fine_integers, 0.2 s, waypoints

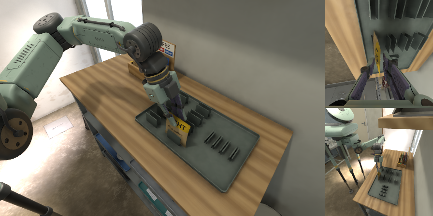R 572 -268 125, 10 -39 -92, 97 -16 17, 22. Base. Camera 268 -412 502, 59 39 -71, 56 -83 2
57162,-26763,12539,21345,17440,-2469,2209,0,0,0

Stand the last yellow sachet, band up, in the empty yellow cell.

57158,-26731,12511,21342,17441,-2464,911,-8,4,-1
